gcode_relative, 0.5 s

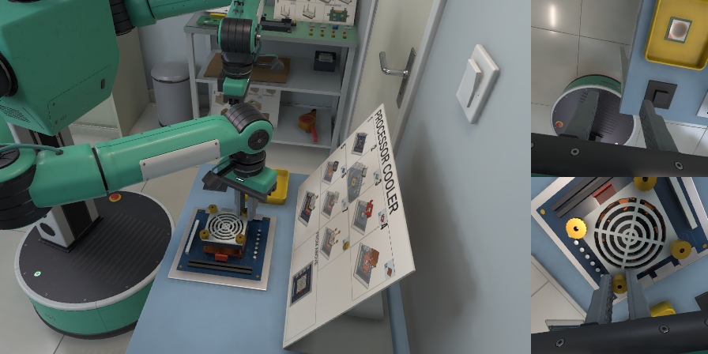R 678 -156 77, 0 -1 -100, -99 14 0, 16. L 552 72 139, 0 -1 -100, 25 -97 1, 48. Camera 909 -684 675, -26 71 -66, 93 37 4

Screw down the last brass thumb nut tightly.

T1 G91 G1 X-0.7 Y-0.4 Z-0.1 A0.7 B-0.6 C-61.5 S9.9
T2 G91 G1 X0.0 Y0.1 Z0.0
